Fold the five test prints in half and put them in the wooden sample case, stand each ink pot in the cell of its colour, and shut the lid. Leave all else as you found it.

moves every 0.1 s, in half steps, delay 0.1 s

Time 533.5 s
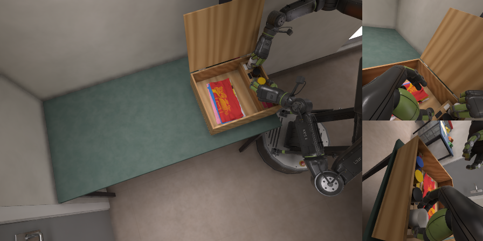C571 R595768429465594503489499401034t515521625i524570625m506571625r490543556l478542551e680720480 L590737378500559581600500500046t515483625i524423625m506423625r490460566l479461559e635724267

R502508499
R502508499
R502508501
R502506501
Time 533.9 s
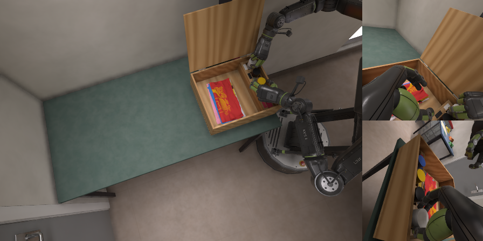C571 R595771429466594503489499401034t515521625i524570625m506571625r490543556l478542551e680722480 L590737378500559581600500500046t515483625i524423625m506423625r490460566l479461559e635724267

R502502499
hold
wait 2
R502498501
R502502501
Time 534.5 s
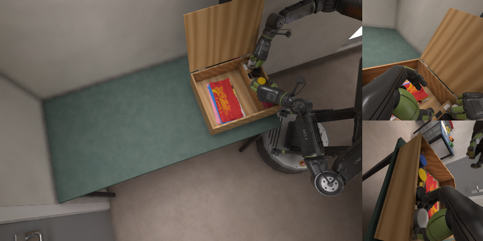C571 R595772429465594503489499401034t515521625i524570625m506571625r490543556l478542551e680722479 L590737378500559581600500500046t515483625i524423625m506423625r490460566l479461559e635724267

R502504501
R502504501
R504504499
R502496499
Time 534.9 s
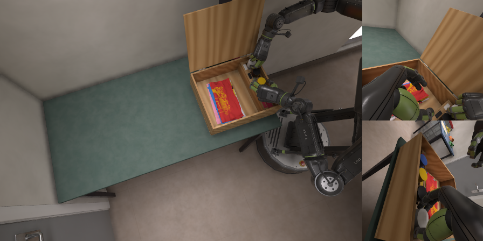C571 R595773429465594503489499401034t515521625i524570625m506571625r490543556l478542551e680723479 L590737378500559581600500500046t515483625i524423625m506423625r490460566l479461559e635724267

Ri500494499
hold
hold
hold
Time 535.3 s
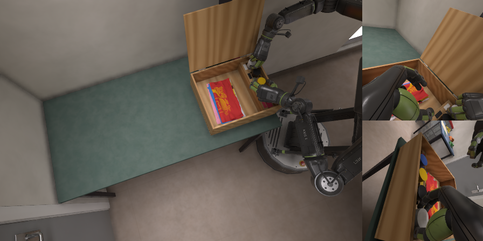C571 R595773429466594503489499401034t515521625i524570625m506571625r490543556l478542551e680722479 L590737378500559581600500500046t515483625i524423625m506423625r490460566l479461559e635724267

hold
Rt501510498i499496499m500495498
Rt500502500i500499500m500499500
R504498501t500498500i500502500m500502500
Rt500496500i500504500m500504500
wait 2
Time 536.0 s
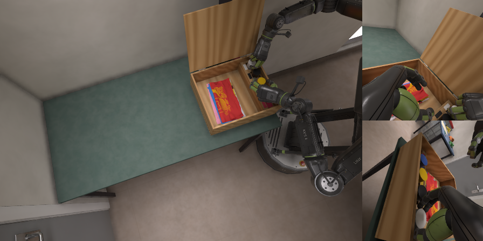C571 R595773429465594503489499401041t515518625i524573625m506575625r490543556l478542551e680722479 L590737378500559581600500500046t515483625i524423625m506423625r490460566l479461559e635724267

R502498499i500502500
hold
Ri501502500
hold
Ri501503500
hold
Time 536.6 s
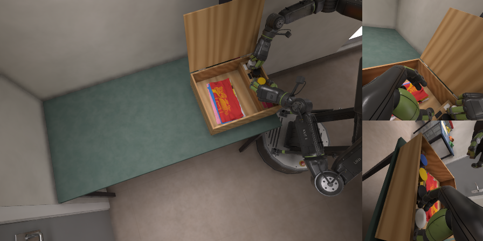C571 R595772429465594503489499401042t515517625i525574625m506575625r490543556l478542551e680722479 L590737378500559581600500500046t515483625i524423625m506423625r490460566l479461559e635724267

hold
hold
Rt500499500
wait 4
R502496501t500498500
R502492501
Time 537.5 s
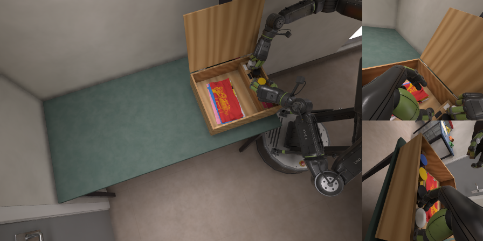C571 R595772429466594503489499401043t515518624i525575625m506575625r490543556l478542551e680722479 L590737378500559581600500500046t515483625i524423625m506423625r490460566l479461559e635724267

R502488501
R502484501
R500480500t500499500i500499500
R500478500t500501500
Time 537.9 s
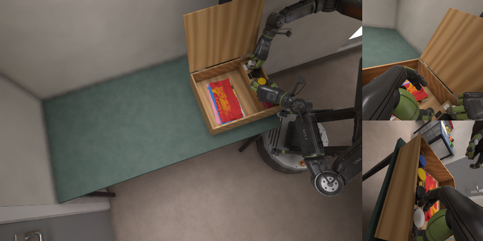C571 R595771429466594503489499401045t515516624i525576625m506575625r490543556l478542551e680722480 L590737378500559581600500500046t515483625i524423625m506423625r490460566l479461559e635724267

R502478501i499499500r500498503l500499501
R504478501r500499503l501498505
R504480499t500501500r500498507l500499504
R502482499t500501500r500499504l500499503
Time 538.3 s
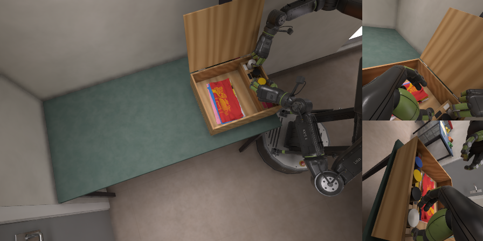C571 R595766429465594503489499401044t515517624i524575625m506575625r490542558l478540553e680720480 L590737378500559581600500500046t515483625i524423625m506423625r490460566l479461559e635724267

R502486501l500500502
R502490501r500500502
Rl501500502
Rr500500502
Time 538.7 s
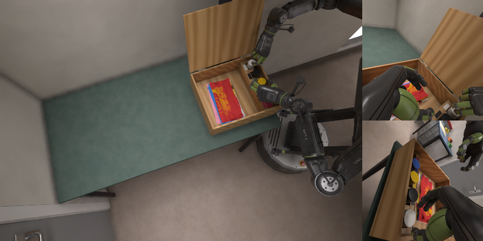C571 R595763429465594503489499401043t515518624i524575625m506575625r490541563l478540556e679719481 L590737378500559581600500500046t515483625i524423625m506423625r490460566l479461559e635724267

Rr500500502l500500502
Rl500500502
hold
Rr500499501
R508496502501502498500t500492500i500508500m500508500 L501498496
R519494508499506498500 L501496490
R532492518497508497500 L499496483500502500500
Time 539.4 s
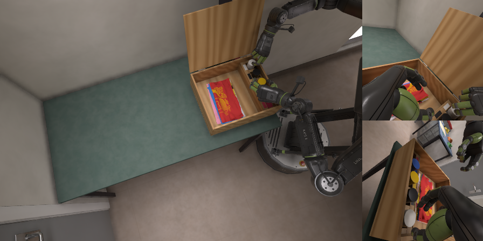C571 R596763430466594503487499401050t515515625i524579625m506579625r490540566l478540559e681718482 L590737378500559581600500500046t515483625i524423625m506423625r490460566l479461559e635723266

R545488524497512497500 L499494477
R554486529495516496500 L497494468500504500500
R560486535494520494500 L496494463500504500500
R562488538492520491500 L493492460500504500500
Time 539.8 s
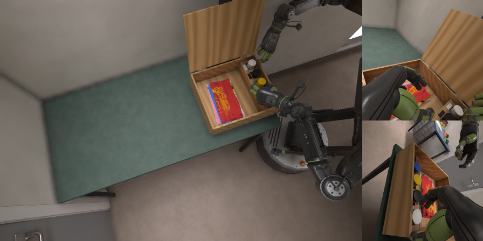C571 R606761435469595504477497403058t515510624i524583625m506583625r490540566l478540559e693717489 L589736372502559581600500498046t515483625i524423625m506423625r490460566l479461559e639719260

R558488536492520493500 L493492462500504500500
R549490532494520494500e555480525 L494494465500504500500
R537492530494520492500 L494494465500504500500
R525494527494520492500 L494494465500504500500
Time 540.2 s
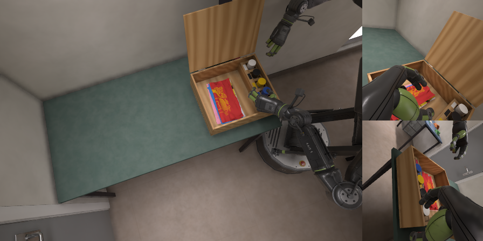C571 R617759443474597503462493408058t515510624i524583625m506583625r490540566l478540559e705713495 L588735364505559580600499495046t515483625i524423625m506423625r490460566l479461559e643712254

R514498523492520493500 L495494467
R504498520491520495500 L496496472500502500500
R498500520491520495500 L497496474500504500500
R496504522489520495500 L497496474
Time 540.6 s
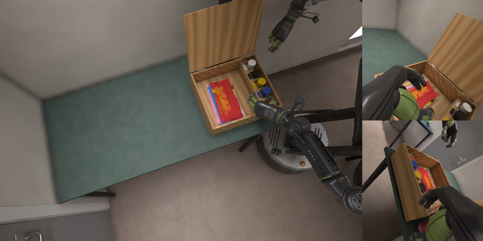C571 R620759448479598501448490415058t515510624i524583625m506583625r490540566l478540559e710713496 L586735357507559580600499492046t515483625i524423625m506423625r490460566l479461559e647708250

R497506524489520495500 L497496476500502500500
R497506524489520495500 L499496477500502500500
R494506525489520497500 L498496479500502500500
R494510525489518497500 L496496478500502500500
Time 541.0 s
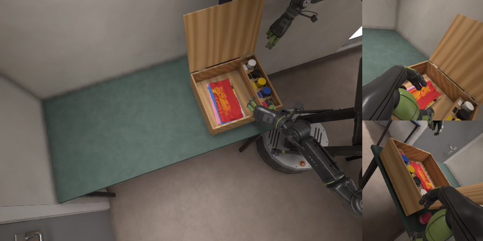C571 R619760453483598495435485425058t515510624i524583625m506583625r490540566l478540559e712713496 L585734352508559580600499490046t515483625i524423625m506423625r490460566l479461559e650704248

R494512525489518495500 L498496479500502500500
R493512523489520495500 L498494479500502500500
R494512521489520495500 L498494479500504500500
R496512520489518495500 L497496476
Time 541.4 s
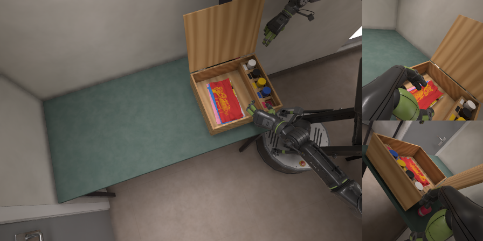C571 R617763458485598490426482436058t515510624i524583625m506583625r490540566l478540559e713714496 L584734348509559580599499489046t515483625i524423625m506423625r490460566l479461559e652702246

R496512520490518497500 L497496476
R497514516490520497500 L497496474502502501500
R498514512489520495500 L496494472
R493514508489516495500 L497494470499504502500
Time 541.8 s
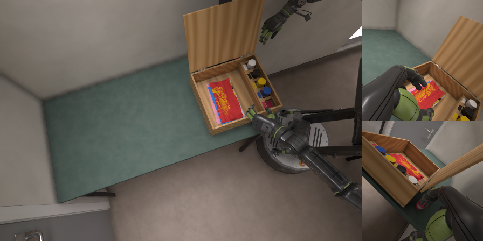C571 R616767462486598483415480451058t515510624i524583625m506583625r490540566l478540559e715715496 L583733341511559580599499487046t515483625i524423625m506423625r490460566l479461559e655699244

R480516502490510497500 L495494467
R466518496492506500500 L494494465500504500500
R450520487491506502500 L495494463500504500500
R438522483490506499500e442524478 L494494458500504500500
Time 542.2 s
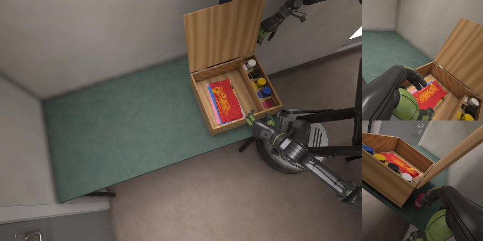C571 R612770462487597477412478458058t515510624i524583625m506583625r490540566l478540559e711718495 L582732335513559580599500485046t515483625i524423625m506423625r490460566l479461559e657697243

R432520482490506499500e433520473 L494494456500504500500
R431518479492506500500e437522468 L492494456500504500500
R436518478491508502500 L493494454500504500500
R445516481494506500500 L494492452500506500500
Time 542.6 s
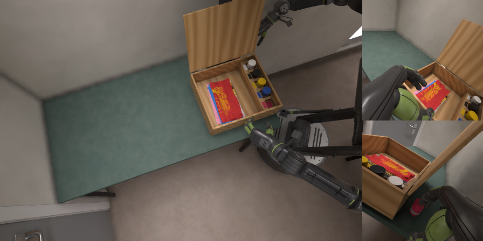C571 R597775458487595470410476464058t515510624i524583625m506583625r490540566l478540559e698723489 L580731326515559579598500482046t515483625i524423625m506423625r490460566l479461559e660694242

R455512484496504501500 L494490450500506500500
R463510485 L493490448499506502500
R467510484 L492492443499506502500
R469506484 L492492443500506500500
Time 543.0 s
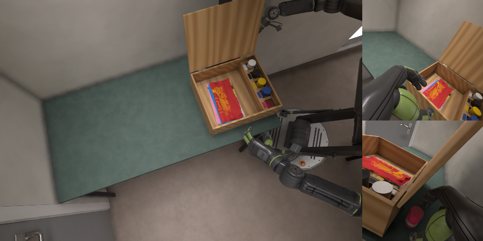C571 R586779454486593467409475468058t515510624i524583625m506583625r490540566l478540559e688727482 L578730315518559579597500478046t515483625i524423625m506423625r490460566l479461559e662692242

R475504486 L492492450500504500500
R484504491 L494492458500504500500
R492502493 L497492470
R495500496 L499494483500502500500
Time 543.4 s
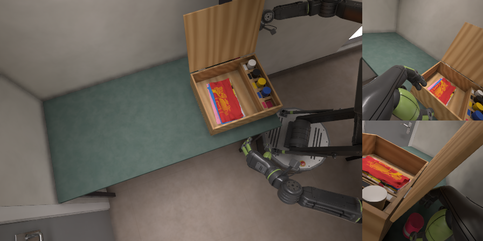C571 R580781451486593467409475468058t515510624i524583625m506583625r490540566l478540559e681729477 L576728302521559578596500474046t515483625i524423625m506423625r490460566l479461559e662692242

hold
hold
L504498501
hold
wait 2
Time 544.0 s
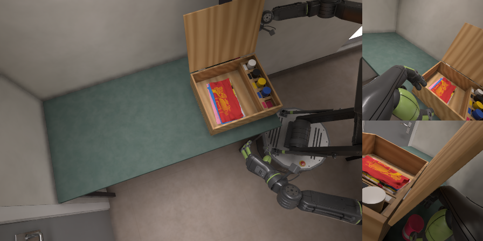C571 R579781450485593467409474468058t515510624i524583625m506583625r490540566l478540559e681729476 L575728301522559578596500473046t515483625i524423625m506423625r490460566l479461559e662692242

L503498503
R503498503
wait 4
R502500501499500498500
R500502500499502496500
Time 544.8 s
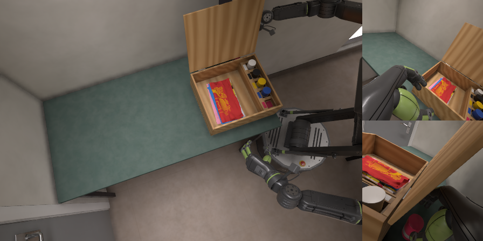C571 R579781450486593467409475468058t515510624i524583625m506583625r490540566l478540559e680729476 L575728301522559578596500473046t515483625i524423625m506423625r490460566l479461559e662692242

R498504499497504495500
R498506499495504494500
R500508500494504492500
R500508500494506492500
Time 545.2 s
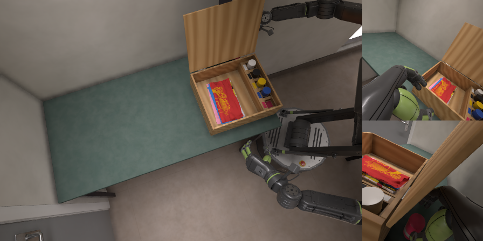C571 R579783450490593464407479472058t515510624i524583625m506583625r490540566l478540559e678729475 L575728301522559578596500473046t515483625i524423625m506423625r490460566l479461559e662692242

R500508500496506493500
R499510502496504493500
R501510502497502495500
R502508501499502498500
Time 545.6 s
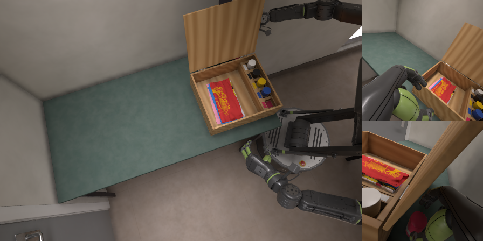C571 R578786450493592462405483475058t515510624i524583625m506583625r490540566l478540559e677729473 L575728301522559578596500473046t515483625i524423625m506423625r490460566l479461559e662692242

R502508501
R502510501498502499500
R502510501
R502508501499500498500
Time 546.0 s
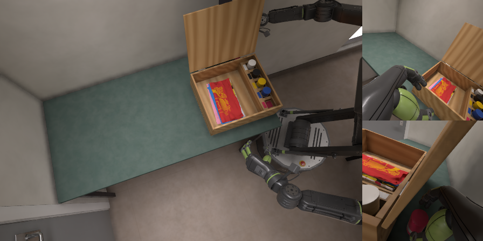C571 R578788450494592461404483476058t515510624i524583625m506583625r490540566l478540559e676730471 L575728301522559578596500473046t515483625i524423625m506423625r490460566l479461559e662692242

R504506501
R502504501
R503504503
hold
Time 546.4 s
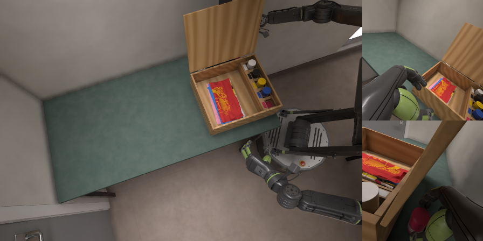C571 R578790450495592460404484476058t515510624i524583625m506583625r490540566l478540559e675731470 L575728301522559578596500473046t515483625i524423625m506423625r490460566l479461559e662692242

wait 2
Rt500507500i500495500m500495500
hold
Ri500495500m500495500
Rt500504500i500495500m500495500
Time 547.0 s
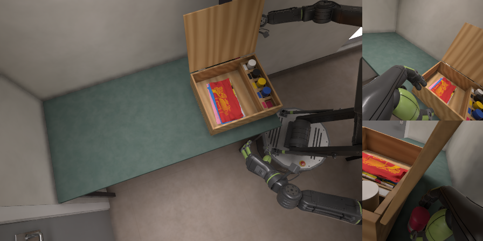C571 R578790450495592460404485476049t515515625i524579625m506579625r490540566l478540559e675731470 L575728301522559578596500473046t515483625i524423625m506423625r490460566l479461559e662692242

Rt500504500i500495500m500495500
Ri500495500m500495500
Rt500504500i500495500m500495500
Rt500504500i500495500m500495500
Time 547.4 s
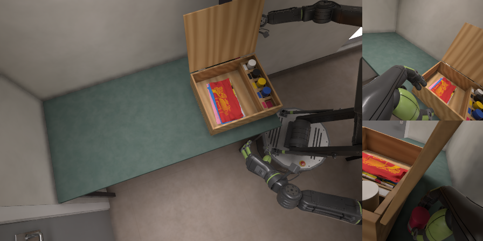C571 R578790450495592460404485476040t515519625i524574625m506574625r490540566l478540559e675731470 L575728301522559578596500473046t515483625i524423625m506423625r490460566l479461559e662692242

Rt500505500i499500500m500495500
Rt500501500i499499500m500499500
Rt500507499i499497499m500498499r500500499
R502498501t500512497i499493499m500495498r500500497l501500498
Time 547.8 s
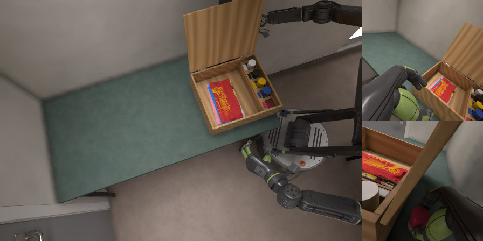C571 R578790450495592460404485476037t515520625i524573626m506571626r490540566l478540559e675731470 L575728301522559578596500473046t515483625i524423625m506423625r490460566l479461559e662692242

Rt501516496i499492498m500493497
Rt501514497r500500497l501500497
Rt501515497i499491498m500493498r500500497
Rl501500498
Rr500500497l500500498
